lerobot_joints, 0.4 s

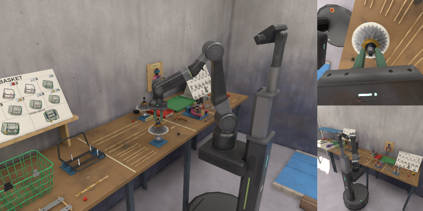R joints -44 22 95 0 63 106, 399 240 170, 0 0 -100, 88 48 -1, 25. Torso joints 445. Base. Camera -481 1251 812, 61 -70 -38, -76 -65 -1
{"j1.pos": -44.3, "j2.pos": 21.8, "j3.pos": 95.4, "j4.pos": 0.0, "j5.pos": 63.1, "j6.pos": 105.6, "grip.pos": 23, "t1.pos": 444.8, "forward.pos": 0.0, "left.pos": 0.0, "turn_left.pos": 0.0}

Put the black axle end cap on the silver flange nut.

{"j1.pos": -42.9, "j2.pos": 18.1, "j3.pos": 94.9, "j4.pos": -0.2, "j5.pos": 67.0, "j6.pos": 101.7, "grip.pos": 23, "t1.pos": 444.8, "forward.pos": 0.0, "left.pos": 0.1, "turn_left.pos": 0.0}
